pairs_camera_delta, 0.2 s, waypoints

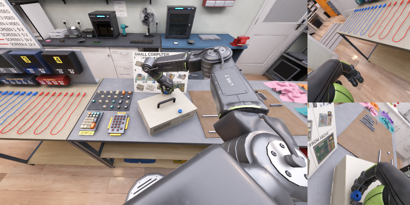R 82 -69 680, 0 67 74, 100 1 -1, 12, tips 15 30 124, 24 57 125, 6 58 126, -10 41 57, -21 41 52. L -565 245 254, 0 67 74, 89 34 -30, 39, tips 15 -20 124, 23 -74 126, 6 -74 125, -10 -40 66, -21 -39 60. Base. Head -28 48. Camera 572, 0 -67 -74

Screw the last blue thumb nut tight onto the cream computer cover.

R: position x=+0 y=+1 z=-1 rotation rx=-0.1 ry=+16.0 rz=+17.8 grip=-12 thumb thumb_x=+0 thumb_y=+15 thumb_z=-5 index index_x=-2 index_y=-7 index_z=-3 middle middle_x=+0 middle_y=-9 middle_z=-4 ring ring_x=-1 ring_y=+1 ring_z=-1 little little_x=+0 little_y=+0 little_z=+0 | L: position x=+0 y=+0 z=+0 grip=+1 thumb thumb_x=+0 thumb_y=+0 thumb_z=+0 middle middle_x=+0 middle_y=+0 middle_z=+0 ring ring_x=+0 ring_y=-1 ring_z=-1 little little_x=+0 little_y=+0 little_z=-1 | base forward=+0 left=+0 turn_left=+0.0
